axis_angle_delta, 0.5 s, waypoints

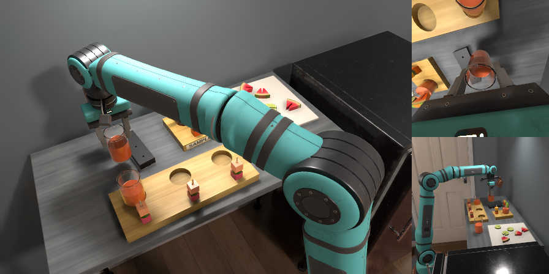R 608 404 1006, 0 1 -100, -20 98 1, 57. Base. Camera -83 330 1625, 69 -18 -70, -29 -96 -5

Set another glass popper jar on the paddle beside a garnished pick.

position: -8.6 -11.3 -0.1; rotation: -0.91 0.20 -0.35 0.1; gripper: 5.1
base: 0.0 0.0 0.0
